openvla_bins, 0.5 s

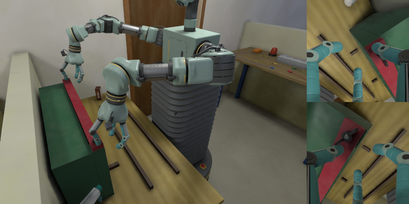R -448 -134 1015, -22 88 42, 83 -6 56, 60, tips 0 -37 146, 34 19 147, -33 19 146. L -149 128 615, -22 88 42, -83 6 -56, 61, tips 0 37 146, 34 -19 147, -34 -20 147. Base. Camera 764, 0 -84 -55

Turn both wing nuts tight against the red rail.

111 112 153 128 128 128 111 128 127 129 128 128 128 128 128 128 106 115 149 128 128 128 111 128 129 128 128 128 128 128 128 128 128 128 128
